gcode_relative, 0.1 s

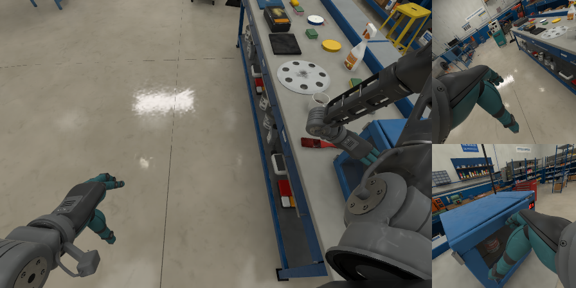R 0 -676 1180, -39 -63 -67, -90 43 11, 96, tips 15 -16 120, 21 110 121, 4 111 123, -13 111 119. L 457 -42 1338, -1 -14 -99, -64 76 -9, 96, tips 15 12 123, 21 -106 124, 4 -106 125, -13 -107 122. Base. Camera 200 -58 1795, 31 -46 -83, -82 -57 0

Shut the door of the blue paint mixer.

T1 G91 G1 X-1.7 Y-1.2 Z0.0
